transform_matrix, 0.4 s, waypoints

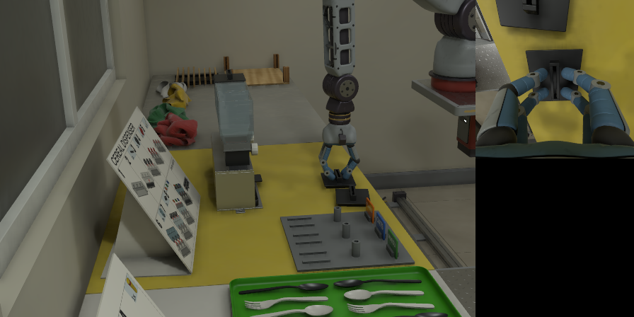R 598 102 29, 1 0 -100, 100 -9 1, 20, tips 19 -18 146, 18 18 146, -18 18 147, -18 -18 146. Base. Camera 976 1718 649, -5 -94 -33, -100 7 -4
matrix: 0.092 0.996 0.008 0.598 0.996 -0.092 0.003 0.102 0.004 0.008 -1.000 0.029; gripper: 0.020; thumb: 0.019 -0.018 0.146; index: 0.018 0.018 0.146; middle: -0.018 0.018 0.147; ring: -0.018 -0.018 0.146
base: 0.000 0.000 0.000

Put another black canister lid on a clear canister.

matrix: 0.092 0.996 0.002 0.598 0.996 -0.092 -0.002 0.101 -0.002 0.002 -1.000 0.029; gripper: 0.000; thumb: 0.019 -0.013 0.146; index: 0.018 0.011 0.146; middle: -0.018 0.012 0.145; ring: -0.018 -0.013 0.146
